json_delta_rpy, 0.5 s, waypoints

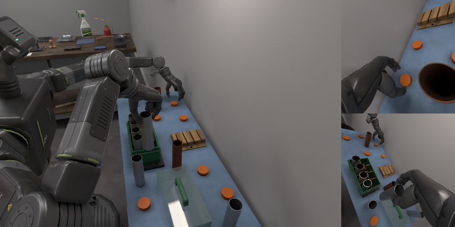R 450 -168 298, 0 0 -100, 84 55 0, 31, tips 15 24 124, 24 69 125, 6 70 125, -10 42 56, -22 41 51. L 685 328 56, 1 0 -100, -77 64 -1, 57, tips 15 -11 124, 24 -82 125, 6 -83 125, -10 -40 66, -21 -39 60. Base. Camera 398 -667 659, 21 79 -57, 97 -26 0

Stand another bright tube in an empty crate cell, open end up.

{"right": {"position": {"x": 22.3, "y": 91.3, "z": -28.0}, "rotation": {"roll": 0.1, "pitch": -0.2, "yaw": 11.8}, "grip": 0.17, "thumb": {"thumb_x": 1.3, "thumb_y": 18.1, "thumb_z": -4.3}, "index": {"index_x": -1.3, "index_y": -9.2, "index_z": -2.2}, "middle": {"middle_x": -0.2, "middle_y": -9.3, "middle_z": -3.0}, "ring": {"ring_x": -0.2, "ring_y": 0.2, "ring_z": -0.4}, "little": {"little_x": 0.8, "little_y": -0.8, "little_z": 0.9}}, "left": {"thumb": {"thumb_x": 0.1, "thumb_y": -0.1, "thumb_z": 0.0}, "index": {"index_x": 0.0, "index_y": -0.2, "index_z": 0.0}, "middle": {"middle_x": 0.0, "middle_y": -0.2, "middle_z": 0.0}, "ring": {"ring_x": 0.0, "ring_y": 0.0, "ring_z": 0.1}, "little": {"little_x": 0.4, "little_y": 0.0, "little_z": -0.6}}, "base": {"forward": 0.2, "left": -0.5, "turn_left": 0.0}}
